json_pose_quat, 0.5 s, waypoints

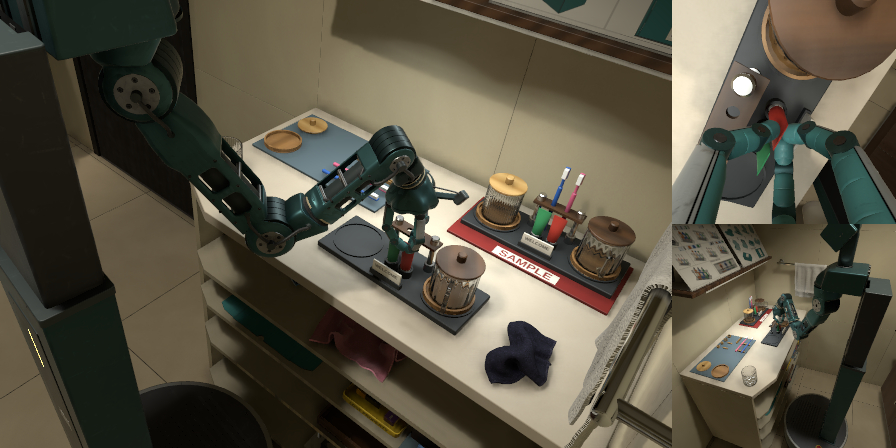R 457 -264 97, -3 -15 -99, -100 -6 4, 3, tips 0 -13 152, 6 4 150, -7 4 150. Base. Camera -263 -728 821, 57 52 -63, 72 -69 8
{"arm": {"position": [0.457, -0.264, 0.097], "rotation": [0.066, 0.729, -0.681, 0.039], "gripper": 0.003, "thumb": [0.000, -0.013, 0.152], "index": [0.006, 0.004, 0.150], "middle": [-0.007, 0.004, 0.150]}, "base": [0.000, 0.000, 0.000]}

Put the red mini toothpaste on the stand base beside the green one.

{"arm": {"position": [0.458, -0.262, 0.114], "rotation": [0.066, 0.731, -0.678, 0.039], "gripper": 0.017, "thumb": [0.000, -0.022, 0.152], "index": [0.016, 0.009, 0.150], "middle": [-0.016, 0.009, 0.150]}}
